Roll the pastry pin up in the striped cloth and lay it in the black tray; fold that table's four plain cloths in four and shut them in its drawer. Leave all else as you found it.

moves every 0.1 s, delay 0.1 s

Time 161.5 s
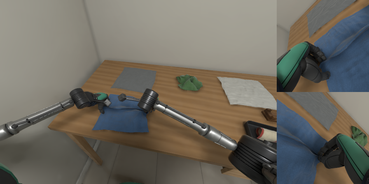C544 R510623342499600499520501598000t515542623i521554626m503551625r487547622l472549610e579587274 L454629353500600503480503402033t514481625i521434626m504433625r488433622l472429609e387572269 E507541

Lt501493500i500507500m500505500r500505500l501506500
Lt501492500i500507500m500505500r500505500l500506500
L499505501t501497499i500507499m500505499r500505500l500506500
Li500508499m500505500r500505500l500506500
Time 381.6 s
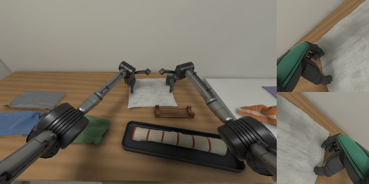C541 R552616397500600500499500600059t515509624i521583625m504583625r487584622l473586609e573576290 L492616397500600500502500400060t515491624i521416625m504415625r487416622l472414609e451570297 E500535

R497499503500497500500 L500500497500498500500m500501500
R498499503500498500500 L500500497500497500500
R498500503500498500500 L500500496500497500500
R498501503500498500500 L500500497500498500500
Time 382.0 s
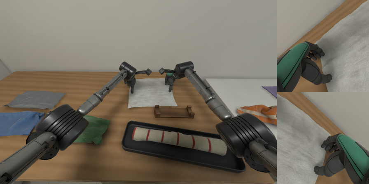C541 R551616398500600500495500600059t515510624i521583625m504583625r487584622l473586609e572574292 L492616396500600501506501400059t515490624i521416625m504416626r487416622l472414609e450571297 E500535

R498501503500498500500 L500501498500498500500
R498501502500498500500 L500501498500498500500
L500502498
R500502500
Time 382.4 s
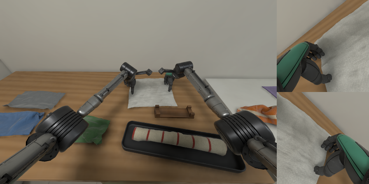C541 R550617399500600500492500600059t515510624i521583625m504583625r487584622l473586609e571573292 L492617395500600501508501400059t515490624i521416625m504417626r487416622l472414609e450572296 E500535

R500502500 L500501499
R500502500 L500501499
hold
hold
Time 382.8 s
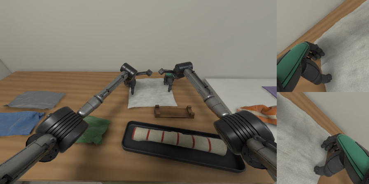C541 R550617399500600500492500600059t515510624i521583625m504583625r487584622l473586609e570573292 L492617394500600501508501400059t515490624i521416625m504417626r487416622l472414609e450573296 E500535

L500500500
R500501500 L500502500
R500503500 L500503500
R500504499 L500505500
R500504499 L500506500
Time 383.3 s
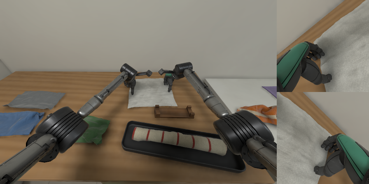C541 R550618400500600500492500600059t515510624i521583625m504583625r487584622l473586609e570574292 L492618395500600501508501400059t515490624i521416625m504417625r487416622l472414609e450573296 E500535

R500504500 L500507499t500499500
R500505501
R500506501
hold
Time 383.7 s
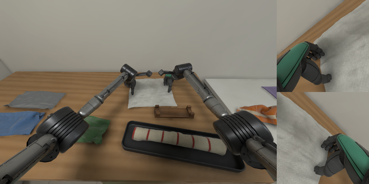C541 R550618400500600501492499600059t515510624i521583625m504583625r487584622l473586609e570574293 L492618395500600501508501400058t515490624i521416625m504416625r487416622l472414609e451573297 E500535

R500507500
hold
hold
Rt501501500
Rm501501501
Lt501500501
Rt501501501
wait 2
L499508501
Rm500501501 L499508501499500500500
